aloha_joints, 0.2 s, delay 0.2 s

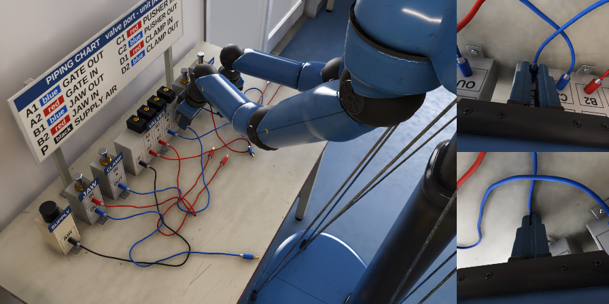R joints -1 15 70 -7 -75 37, 559 -234 18, 18 -12 -98, 57 82 0, 2. L joints -32 32 48 -11 -64 35, 597 -62 48, 32 0 -95, 0 100 0, 12. Torso joints 715. Base. Camera 44 733 1030, 29 -59 -76, -87 -49 4
[-0.555, 0.551, 0.845, -0.188, -1.124, 0.608, 0.13, -0.019, 0.263, 1.222, -0.129, -1.314, 0.646, 0.02, 0.715, 0.000, 0.000, 0.000]

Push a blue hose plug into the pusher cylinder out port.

[-0.550, 0.586, 0.784, -0.211, -1.077, 0.625, 0.07, -0.019, 0.274, 1.198, -0.129, -1.306, 0.647, 0.00, 0.715, 0.000, 0.000, 0.000]
